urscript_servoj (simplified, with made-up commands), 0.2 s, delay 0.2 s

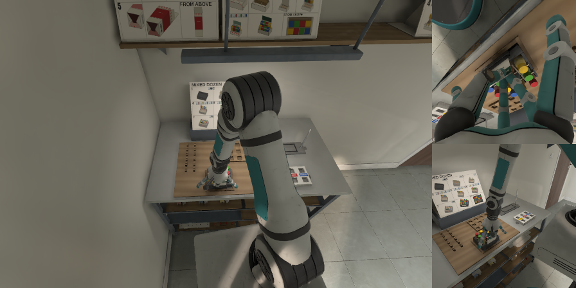R joints -12 38 127 -2 8 24, 474 88 108, 12 2 -99, 98 -16 12, 2, tips 0 -7 147, 98 -32 140, 6 7 149, -7 8 147, -100 -33 140. Torso joints 869. Base. Camera 19 174 961, 63 -11 -76, -17 -99 0
servoj([-0.2105, 0.6673, 2.2152, -0.0420, 0.1318, 0.4123])
rq_move(252)
set_thumb([0.000, -0.007, 0.147])
set_index([0.098, -0.032, 0.140])
set_middle([0.006, 0.007, 0.149])
set_ring([-0.007, 0.008, 0.147])
set_little([-0.100, -0.033, 0.140])
set_torso([0.869])
set_base([0.000, 0.000, 0.0000])

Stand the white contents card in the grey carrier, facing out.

servoj([-0.2041, 0.7052, 2.2097, 0.0548, 0.0878, 0.3175])
rq_move(255)
set_thumb([0.000, -0.002, 0.144])
set_index([0.098, -0.032, 0.141])
set_middle([0.001, 0.000, 0.144])
set_ring([-0.003, 0.004, 0.144])
set_little([-0.103, -0.034, 0.137])
